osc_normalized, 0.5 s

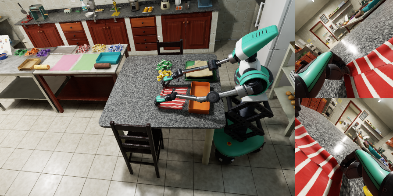R 770 -143 808, 33 5 -94, 94 12 33, 0, tips 14 46 122, 22 56 126, 4 55 125, -13 49 121, -27 51 109. L 799 130 817, 34 -6 -94, -93 14 -34, 0, tips 19 -49 121, 19 -60 126, 4 -52 123, -13 -51 122, -27 -53 109. Base. Camera 491 1399 2109, 22 -70 -68, -97 -19 -13

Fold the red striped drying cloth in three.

[0.017, 0.003, 0.003, 0.000, 0.000, 0.000, 0.91, -0.031, -0.252, 0.122, 0.009, 0.155, 0.065, -0.001, 0.092, 0.035, 0.003, 0.058, 0.000, 0.003, 0.063, 0.000, 0.013, -0.001, 0.004, 0.000, 0.000, 0.000, 0.88, -0.034, 0.263, 0.122, 0.007, -0.153, 0.064, -0.001, -0.080, 0.026, 0.000, -0.050, 0.000, 0.001, -0.047, 0.000, 0.000, 0.000, 0.000]
